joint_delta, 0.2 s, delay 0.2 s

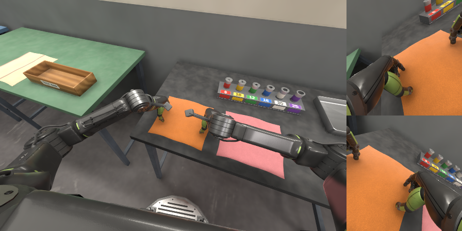R joints 58 33 -82 116 -159 84 -85, 469 -63 17, 9 16 -98, 98 -18 6, 36, tips 15 11 124, 15 80 125, 6 44 74, -10 40 66, -21 39 60. L joints 41 40 -53 110 34 -66 49, 503 121 17, 2 -18 -98, -98 18 -6, 36, tips 15 -10 124, 15 -80 126, 6 -44 75, -10 -40 66, -21 -39 60. Torso joints 430. Base. Head 10 52. Camera 95 13 542, 61 10 -79, 17 -99 0

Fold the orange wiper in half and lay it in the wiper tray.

R502498500484500488495487t501503500i500500500m500500500r500500500l500500500 L505490499481500507492487t500495500i500500500m500500500r500500500l500500500 B500500500
